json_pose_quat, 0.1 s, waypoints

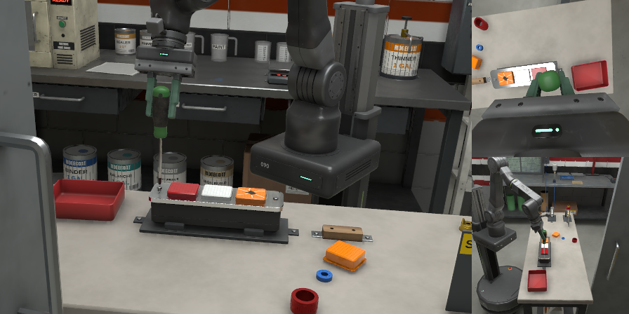R 590 -42 242, 34 19 -92, 51 -86 2, 32. Base. Camera 1318 695 546, -75 -56 -36, -62 79 5
{"arm": {"position": [0.590, -0.042, 0.242], "rotation": [0.046, -0.944, -0.263, -0.194], "gripper": 0.032}, "base": [0.000, 0.000, 0.000]}

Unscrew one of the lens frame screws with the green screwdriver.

{"arm": {"rotation": [0.025, -0.967, -0.157, -0.197], "gripper": 0.000}, "base": [0.000, -0.001, 0.000]}
